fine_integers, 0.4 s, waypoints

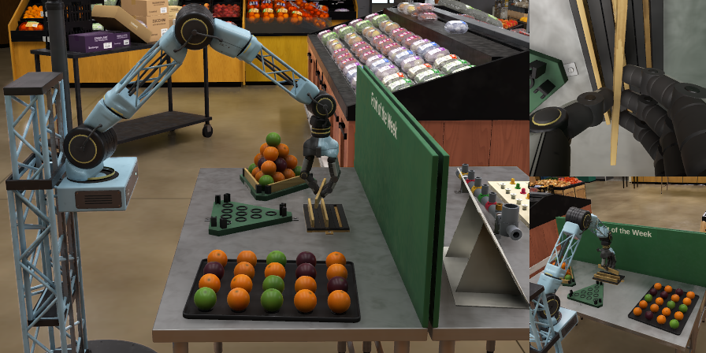R 790 3 115, 2 1 -100, 97 -25 2, 3, tips 0 -15 175, 30 11 178, 0 11 178, -30 11 178. Base. Camera 487 -2325 845, 5 96 -28, 100 -5 -1
79001,324,11481,24822,19192,377,292,0,-1515,17511,3034,1108,17773,0,1107,17767,-3034,1103,17765,0,0,0

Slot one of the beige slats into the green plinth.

67359,-2302,11433,28687,12229,865,0,0,-279,17000,3034,397,17482,0,393,17475,-3034,381,17471,-6,0,0
